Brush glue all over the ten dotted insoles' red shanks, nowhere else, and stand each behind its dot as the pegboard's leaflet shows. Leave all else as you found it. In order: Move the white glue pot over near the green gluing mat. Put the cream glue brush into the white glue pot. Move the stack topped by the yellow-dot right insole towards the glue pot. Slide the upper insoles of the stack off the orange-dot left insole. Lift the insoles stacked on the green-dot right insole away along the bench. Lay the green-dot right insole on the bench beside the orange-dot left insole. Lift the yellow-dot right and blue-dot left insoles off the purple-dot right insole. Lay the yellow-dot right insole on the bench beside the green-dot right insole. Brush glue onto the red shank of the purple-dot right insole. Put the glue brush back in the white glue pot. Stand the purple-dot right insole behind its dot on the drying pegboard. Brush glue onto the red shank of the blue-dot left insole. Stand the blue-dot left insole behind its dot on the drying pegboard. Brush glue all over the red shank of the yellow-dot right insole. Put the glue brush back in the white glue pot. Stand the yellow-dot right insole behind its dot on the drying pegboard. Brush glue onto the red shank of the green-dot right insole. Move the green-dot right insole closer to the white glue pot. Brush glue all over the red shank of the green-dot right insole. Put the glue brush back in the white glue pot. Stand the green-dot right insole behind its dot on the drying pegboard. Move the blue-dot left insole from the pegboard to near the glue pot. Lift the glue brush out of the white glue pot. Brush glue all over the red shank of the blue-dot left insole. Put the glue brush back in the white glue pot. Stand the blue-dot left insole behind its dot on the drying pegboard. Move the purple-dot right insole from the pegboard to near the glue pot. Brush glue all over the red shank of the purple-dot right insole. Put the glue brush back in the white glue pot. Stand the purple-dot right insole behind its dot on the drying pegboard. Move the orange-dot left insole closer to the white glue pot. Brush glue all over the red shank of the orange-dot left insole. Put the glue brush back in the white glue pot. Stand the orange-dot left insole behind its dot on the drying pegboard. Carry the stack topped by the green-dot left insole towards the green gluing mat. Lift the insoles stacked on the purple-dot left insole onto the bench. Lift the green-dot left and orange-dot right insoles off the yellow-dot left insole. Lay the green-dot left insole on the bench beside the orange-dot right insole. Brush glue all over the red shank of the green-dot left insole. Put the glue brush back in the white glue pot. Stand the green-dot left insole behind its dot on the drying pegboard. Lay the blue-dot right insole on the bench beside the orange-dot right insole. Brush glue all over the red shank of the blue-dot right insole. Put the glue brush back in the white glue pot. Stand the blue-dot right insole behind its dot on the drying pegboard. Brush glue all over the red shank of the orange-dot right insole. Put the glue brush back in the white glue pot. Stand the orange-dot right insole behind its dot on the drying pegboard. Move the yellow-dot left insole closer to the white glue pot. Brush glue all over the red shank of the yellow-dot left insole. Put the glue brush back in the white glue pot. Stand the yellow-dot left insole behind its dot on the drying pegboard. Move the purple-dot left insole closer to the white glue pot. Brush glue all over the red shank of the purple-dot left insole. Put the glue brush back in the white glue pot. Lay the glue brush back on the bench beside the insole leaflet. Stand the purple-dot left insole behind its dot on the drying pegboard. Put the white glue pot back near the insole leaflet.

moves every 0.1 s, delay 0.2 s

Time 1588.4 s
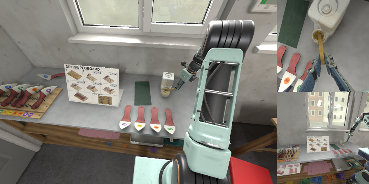C549 R576658393480598508581512557014e560538322 E506549

R491487508493495489500
R492487508494494489500
R492486508494494490500
R493484506494496491500
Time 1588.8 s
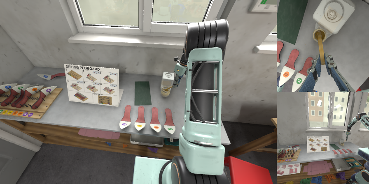C549 R572652396498600496577504563013e549539325 E506549

R495480505494498492500
R496477504494499494500
R497477502494500495500
R499484501496500497500
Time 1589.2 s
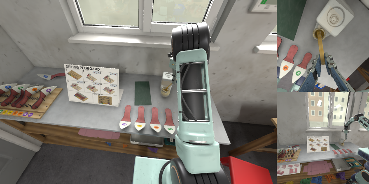C549 R569644399512599488574500567013e541542328 E506549

R499491502498500498500
R500496501
R499498501499500499500
R499498501
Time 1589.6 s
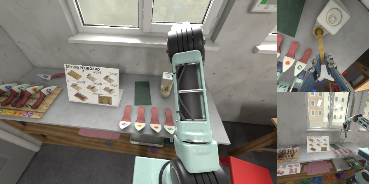C549 R569638399516597483574500567013e538544329 E506549

R499498501499500500500
R500498500
R500498500
R499497501
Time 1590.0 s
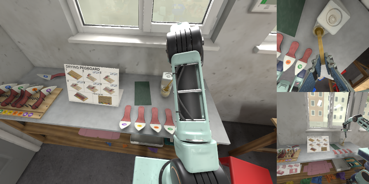C549 R568637400517597481574500567013e538545330 E506549

R499497501500500499500
R499498501499500499500
R499498501
R500498501
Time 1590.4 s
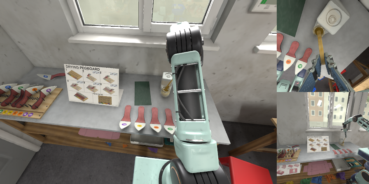C549 R568636400517597481574500567013e538545330 E506549

R500498501
hold
R499498501499500499500
hold
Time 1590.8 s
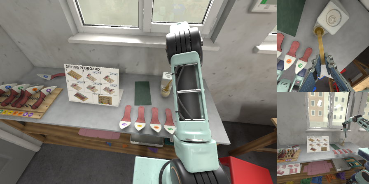C549 R568635400517597481574500567013e538546330 E506549

R499498500
R499498500
R499497501
R500498501499500499500
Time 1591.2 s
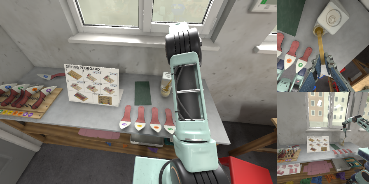C549 R568634400518596480574500567013e538547330 E506549

R500498501
hold
R499498500
R499498500
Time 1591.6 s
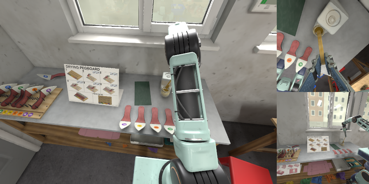C549 R567633401519596479574500567013e538548331 E506549

R499497501499500499500
hold
R500498501
R500498500
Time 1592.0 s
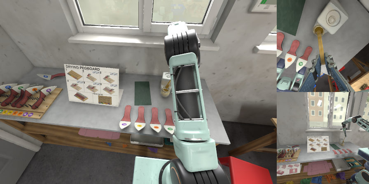C549 R567632401520596478574500567013e537548331 E506549

R500498501
R499498501
R499498501499500499500
R499497501
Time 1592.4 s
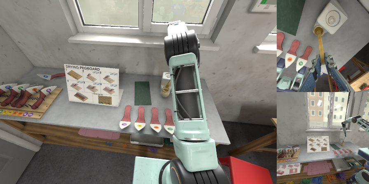C549 R567631401520595478574500567013e537548332 E506549

R500497500
R502494496500499503500
R505492491500497507500
R509499485501495512500
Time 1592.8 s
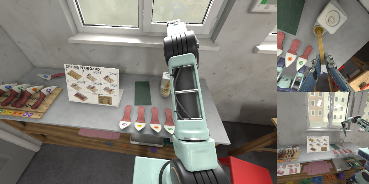C549 R567630401521595477574500568013e537549332 E506549

R511508481502493515500
R512513479502492516500
R512514479503492516500
R513515479503493517500
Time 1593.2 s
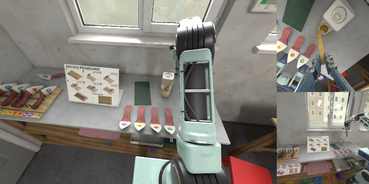C549 R570630396507598479568510573013e543541327 E506549

R513515479504493517500
R512517479505492516500
R512518479505492515500
R512519479505493515500
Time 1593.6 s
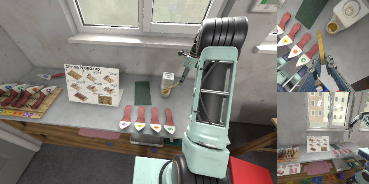C549 R576638385482597484553523582013e556536322 E506549

R513521479506493516500
R513522479507493516500
R513522479508493515500
R512523479508493515500
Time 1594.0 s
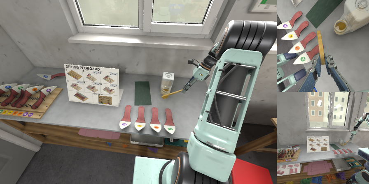C549 R582646376461591489537527589013e569537319 E506549

R513524479508494515500
R513525479509494514500
R513526478510494514500
R513527479510495514500
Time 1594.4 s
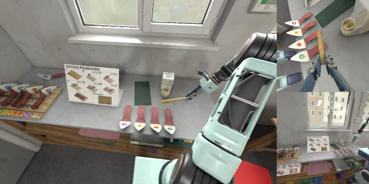C549 R588657367442581495522522595013e585544316 E506549

R513528479510495514500
R512530478510495514500
R512530480510496513500
R510526484509498510500
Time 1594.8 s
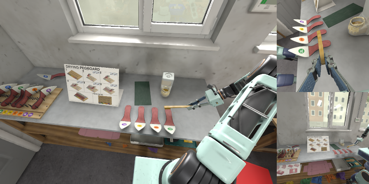C549 R593669358425566501510511599013e601557312 E506549

R507519488507499507500
R503510493
hold
hold
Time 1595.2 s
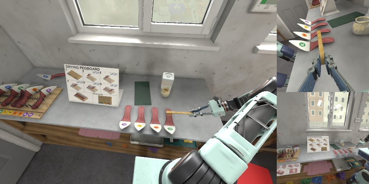C549 R597679352416555505506500600013e613574308 E506549

R500499500500499500500
hold
hold
R500503495502500500500
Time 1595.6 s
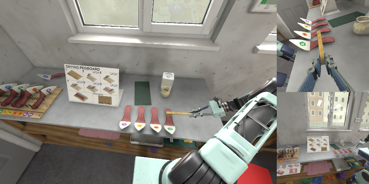C549 R597679351417555505506500600013e613574307 E506549

R501506487505500499500
R502509477508501498500e512492479
R503511472510501497500
R502510475509500498500
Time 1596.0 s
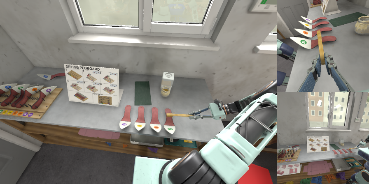C549 R597681347417555508506494600013e614573305 E506549

R501508483506500499500
R500510492503500499500
R498511498
R490508501
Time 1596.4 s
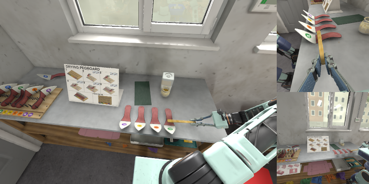C549 R598685338419556516507482598013e620571296 E506549

R482504502
R487502501
R499501500500500499500
R511501499
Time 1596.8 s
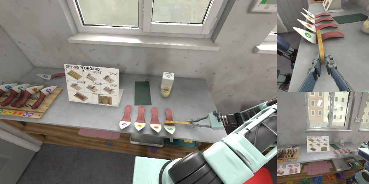C549 R593688338419556516506482598013e620572297 E506549

R519500498500500499500
R523500498
R521500498
R504499500
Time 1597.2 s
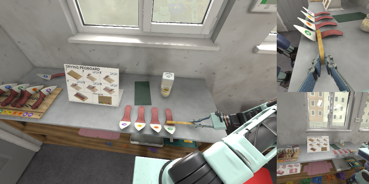C549 R599688338420557516506482598013e620572296 E506549

R485497502
R475498503
R477500502
R487502501
